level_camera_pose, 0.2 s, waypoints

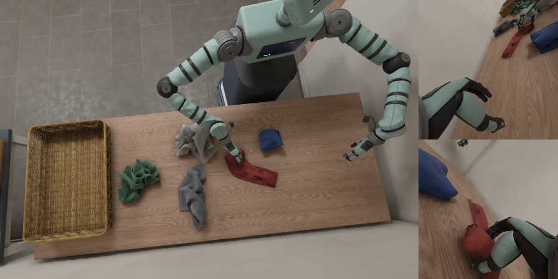R 121 1161 144, 20 93 -29, 53 -36 -77, 54, tips 13 7 104, 18 73 105, 3 75 105. L 627 1036 152, 0 100 0, 61 0 79, 46, tips 13 -10 105, 18 -69 106, 3 -69 106. Base. Camera 1186, -1 98 20, 100 1 0
R530790286520593471553464423054t500500500i500500500m500500500 L657759288500600500561500579046t500500500i500500500m500500500 B500500500

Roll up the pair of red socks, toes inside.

R530790286521593469553462424038t501511500i500492500m500494499
